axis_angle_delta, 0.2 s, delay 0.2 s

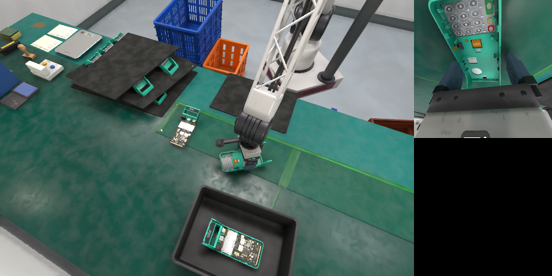R 567 495 29, 0 5 -100, -14 -99 -5, 86. Camera 810 777 740, -16 -49 -86, -94 33 -1

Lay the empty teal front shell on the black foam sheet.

position: -0.2 -0.5 -1.3; rotation: -0.98 0.06 -0.17 3.1; gripper: 2.7
